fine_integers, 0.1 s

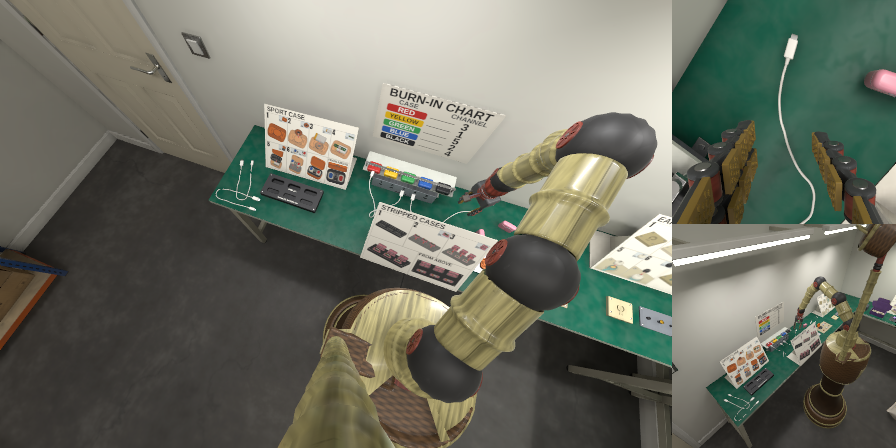R 648 -150 122, 14 -2 -99, -78 -62 -9, 49. Base. Camera 29 209 1094, 34 13 -93, 35 -94 0
64801,-14966,12159,-27852,13503,-2136,4921,0,0,0

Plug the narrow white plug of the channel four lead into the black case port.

68913,-19484,11511,-26690,16454,-546,5155,-2,-6,-2
